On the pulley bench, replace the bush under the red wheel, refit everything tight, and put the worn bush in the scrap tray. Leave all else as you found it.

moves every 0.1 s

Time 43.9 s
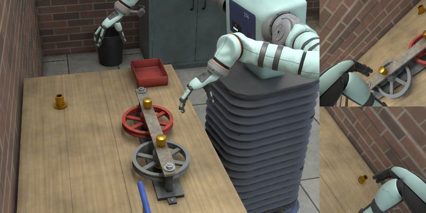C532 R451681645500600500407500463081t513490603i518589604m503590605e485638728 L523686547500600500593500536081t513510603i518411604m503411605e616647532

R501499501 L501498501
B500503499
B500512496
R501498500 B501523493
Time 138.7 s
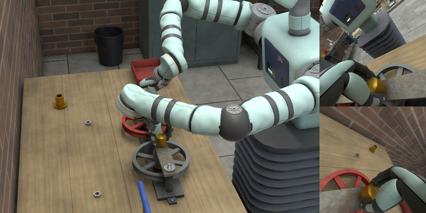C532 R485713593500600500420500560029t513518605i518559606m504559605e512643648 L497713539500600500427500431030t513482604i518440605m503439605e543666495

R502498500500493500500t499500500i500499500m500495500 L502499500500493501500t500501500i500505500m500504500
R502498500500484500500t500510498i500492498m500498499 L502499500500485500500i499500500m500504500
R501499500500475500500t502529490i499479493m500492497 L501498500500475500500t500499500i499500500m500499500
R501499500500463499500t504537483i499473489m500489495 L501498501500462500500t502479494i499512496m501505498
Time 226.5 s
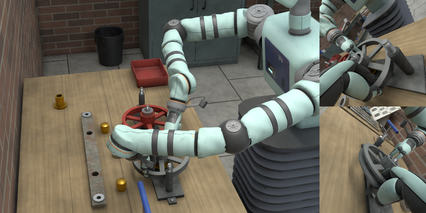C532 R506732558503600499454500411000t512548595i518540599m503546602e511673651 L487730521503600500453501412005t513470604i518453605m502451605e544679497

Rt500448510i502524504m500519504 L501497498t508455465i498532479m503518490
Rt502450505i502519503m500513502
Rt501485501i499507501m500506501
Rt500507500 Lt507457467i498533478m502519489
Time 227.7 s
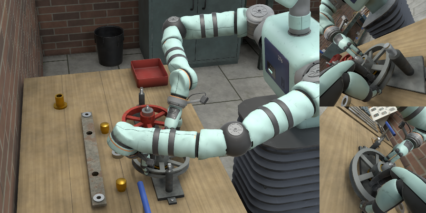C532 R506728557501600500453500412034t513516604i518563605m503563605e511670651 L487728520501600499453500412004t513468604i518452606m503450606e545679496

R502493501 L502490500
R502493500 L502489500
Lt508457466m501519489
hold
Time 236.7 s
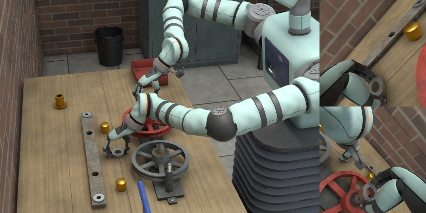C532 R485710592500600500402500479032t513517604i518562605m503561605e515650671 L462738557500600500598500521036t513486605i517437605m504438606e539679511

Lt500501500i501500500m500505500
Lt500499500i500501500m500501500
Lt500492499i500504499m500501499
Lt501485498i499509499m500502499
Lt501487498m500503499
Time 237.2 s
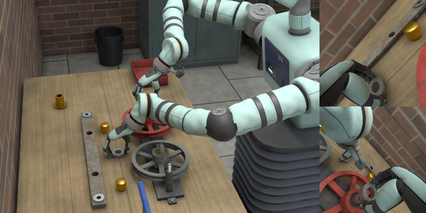C532 R485710592500600500402500479032t513517604i518562605m503561605e515650671 L462738557500600500598500521033t513485604i518439605m503440605e539679511

Lt501488498i500509498m500505499
L501497499
L501491499t500488498
L501483500
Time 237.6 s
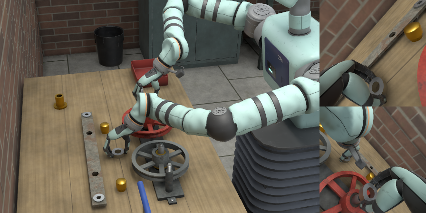C532 R485710592500600500402500479032t513517604i518562605m503561605e515650671 L461737557500600500598500521032t513485604i518439605m503441605e539678511

L502476500
L503470500t501487498
L505460498t501485497i499510498
L510452495t501483497i499511498m500505499
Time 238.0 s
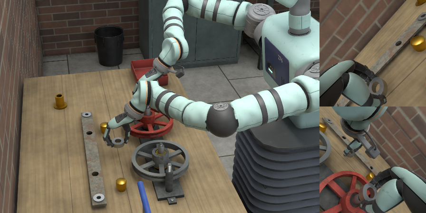C532 R485710592500600500402500479032t513517604i518562605m503561605e515650671 L462727556500600500598500521032t513485605i518440605m503441605e538672508

L524453489t501482496m500505498e506473475
L537460482e513474464
L548476476
L553490474
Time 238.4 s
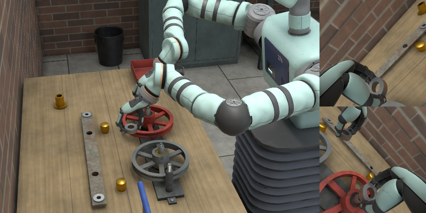C532 R485710592500600500402500479032t513517604i518562605m503561605e515651671 L476709549499600500598501521032t513484604i518439606m503441605e544662492

L550498475
L544501478
L532503485
L520504491
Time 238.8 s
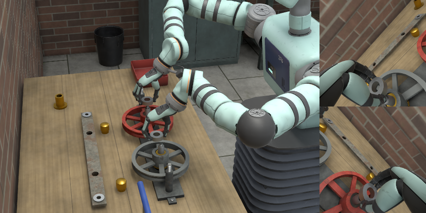C532 R485710592500600500402500479032t513517604i518562605m503561605e515651671 L494709540499600500598501521032t513484604i518439606m503441605e554660479

L510503496
Rt500516496i500488498m501496499 L504500499500500499500
hold
hold
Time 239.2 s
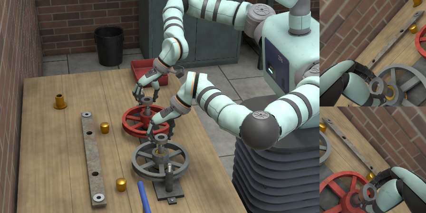C532 R485710592500600500402500479032t512517604i518562605m503561605e515651671 L497710539500600500598500521032t513484604i518439606m503441605e556660477

R494497490 L501503500501500500500
R485497478 L501509500502500501500
R475498465 L500510499
R468499455500500500500 L501508499
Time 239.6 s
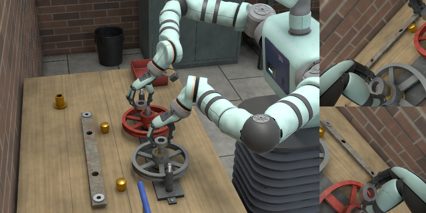C532 R478710583500600500402500479032t512517604i518562605m504561605e512652661 L497714539499600501598501521032t513484604i518439606m503441605e556663477

R465505451 L501506500
R466513453 L501506500
R474529464 L502507500
R482542476499500501500 L501509500
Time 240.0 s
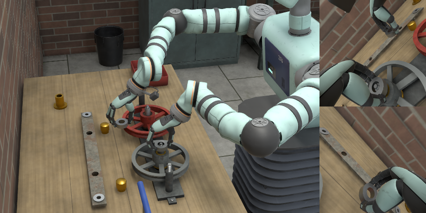C532 R465715565501600501402501479032t512517604i518562605m504561605e510661639 L497717538499600502598501521031t513484604i518439606m503441605e556665477

R490542487t502517496 L501509501
R497535495 L501508501
R500526499e503515492
R501518501
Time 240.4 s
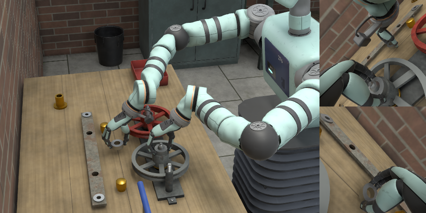C532 R461733560501600500402501480032t512517604i518562605m504561605e511671633 L497721538499600502598501521031t513484604i518439606m503441605e556667477

R502513501
R501510502 L501499500
R501505501t503517496
hold
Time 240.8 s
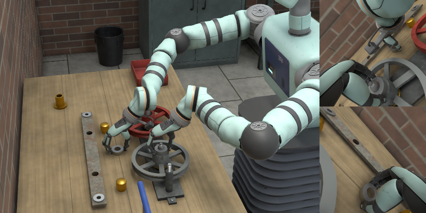C532 R461738560501600500402501480032t512517604i518562605m504561605e512673632 L497721538499600502598501521031t513484604i518439606m503441605e556667477

hold
R501500501500499499500t502513497i499491498m500497499 L501500500500499500500t500487498i500509498m501503500
Rt500504500i500497500m500499500 Lt500496500i500503500m500501500
R501500501500499500500t499500500i500501500m500501500 Lt500501500i500499500m500499500
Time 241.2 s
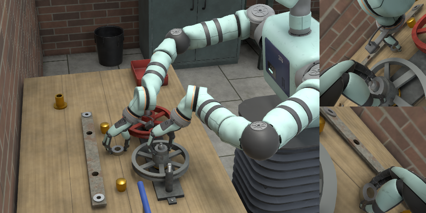C532 R461738560501600500402501479033t513517604i518562605m503561605e512673632 L497721538499600502598501521032t513485605i518439606m503441605e556668477

Rt499499500i500501500m500501500 Lt500501500i500499500
Rt500499500i500502500m500502500 Lt500502500i500498500m500498500
R500498500t500498500i500503500m500503500 Lt500502500i500497500m500497500
R500492500t500495500i500507500m500507500 Lt500505500i499492500m500493500
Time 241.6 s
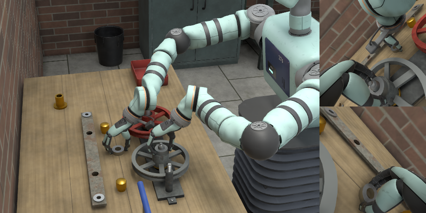C532 R461738560501600500402501478037t512514605i518564605m503563605e512673632 L497721538499600502598501521036t513487605i518438606m503439605e556668477

R501484501500501500500t500491500i500511500m500510500 Lt500509500i499486500m500487500
R501477501t500493500i500508500m500508500 Lt500506500i499485499m500486500
R501470502500498500500i500504500 L501498501i500493499
R502461504500485500500 L501490502i500500499m500497500
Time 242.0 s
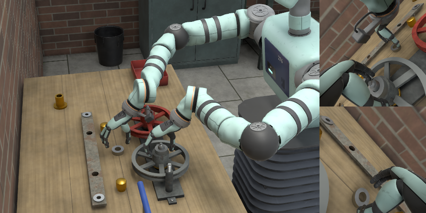C532 R461731560501600500402501478053t512507605i518573605m503572605e511669634 L497721538499600502598501522055t513494605i517425605m503427605e556668477

R503454510500470500500 L501482502500501500500i500503500m500501500
R505455522500459499500 L501476502
R507461533500453499500 L502474505500502500500m500502500
R509475542499450500500 L502478520499511500500
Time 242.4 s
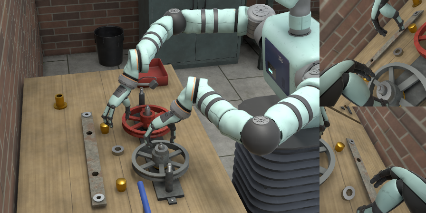C532 R463712569501600501430501429055t512506605i518573605m503573605e510662652 L497712539499600502598501520055t513494605i517427605m503426605e556662477

R509487547499450500500 L503484537499521500500
R509495549499450499500 L504491549499530500500
R510499549500450499500 L505497554499536500500
R510503548500450499500 L505504555500538500500
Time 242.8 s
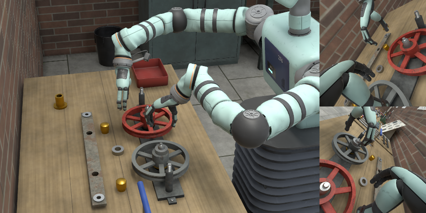C532 R467709589500600501497501400055t512506605i518573605m503573605e513668667 L498709558500600500597500478054t513494605i517427605m503427605e550664484

R510509547500451499500 L505510552500537500500
R509519539499456499500 L504519540500532500500
R507527528500464499500 L504526526501525500500
R505525515501474500500 L503524513501517500500
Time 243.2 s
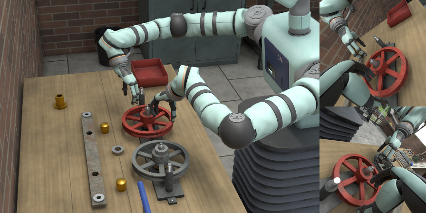C532 R470716606500600499558499419055t512506605i518573605m503573605e513673665 L500716576500600499576500435054t513494605i517427605m503427605e545672492

R504518506501484500500 L502518504501510500500
R503509501501493500500 L502509501501505500500
R502502500501498500500
hold
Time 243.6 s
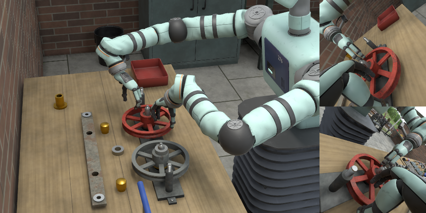C532 R470722608500600500569500428055t512506605i518573605m503573605e513675662 L500722578500600500569500428054t513494605i517427605m503427605e546676493

hold
R501506500t500503500i500497500m500497500 L500506499t500498500i500504500m500503500
R502514499t500505500i500495500m500495500 L500513499t500496500i500506500m500505500
R502516499 L501515499t500496500
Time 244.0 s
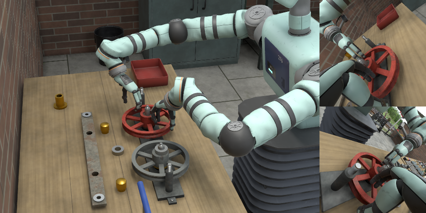C532 R471725608500600500569500428051t512508605i518571605m503571605e513677661 L500725578500600500570500428050t513493605i517430605m503429605e546678493

R502514499t500504500i500495500m500495500 L501514499t500496500i500505500m500505500
R502510500t500504500i500495500m500495500 L501511500t500496500i500505500m500505500
R502507500t500504500i500495500m500495500 L502507500t500496500m500505500
Rt500504500i500495500m500495500 L502503500t500496500i500505500m500505500
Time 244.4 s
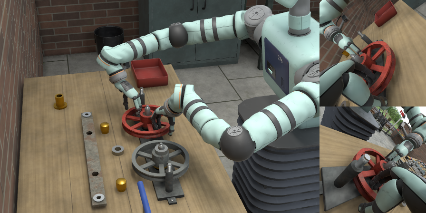C532 R471730608500600500569500428040t512513605i518565605m503565605e514680660 L500730577500600500570500428040t513488605i517436605m503435605e547682493

Rt500504500i500495500m500495500 Lt500496500i501504500m500505500
Rt500504500i500495500m500495500 Lt500496500i501504500m500505500
Rt500504500i500495500m500495500 Lt500495500i500504500m500505500
Rt500505500i500495500m500495500 Lt500495500i500504500m500505500
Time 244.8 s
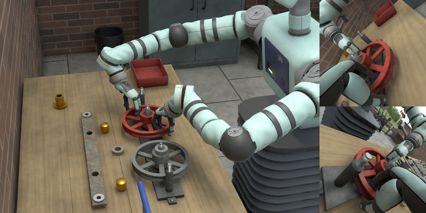C532 R471731607500600500569500428030t512517605i518559605m503559605e514680660 L500731577500600500570500428030t513484605i518441605m503441605e547682493

Rt500505500i500495500m500495500 Lt500495500i500504500m500505500
Rt500505500i500495500m500495500 Lt500495500i500504500m500505500
Rt500505500i500494500m500495500 Lt499495500i500504500m500505500
Rt500505500i500494500m500495500 Lt499495500i500504500m500505500
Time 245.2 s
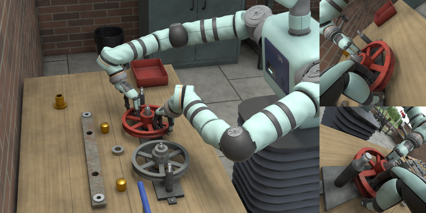C532 R471731607500600500569500428019t513522605i518553606m503553605e514680660 L500731577500600500570500428019t513478605i518445605m503447605e547682493

Rt500505500i500494500m500495500 Lt500495500i500504500m500505500
Rt500505500i500497500m500500499 Lt500494500i500504500m500505500
Rt500506500i499500500m500501500 Lt500494500i500504501m501500500
Rt500506499i499500499 Lt500494500i500499500m500500499
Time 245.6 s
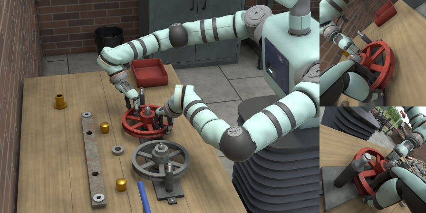C532 R471731607500600500569500428011t513527605i518550606m503551605e514680660 L500730577500600500570500428011t513473605i518449605m503450606e547682493

Rt500506500 Lt500494500i500499500
Rt501509497i500491497m500496498 Lt501490497i499508497m500505498
Rt503527487i499479491m500489495 Lt503472486i499521491m501512495
Rt507541471i498468482m501483491 Lt507459471i498531483m501518491
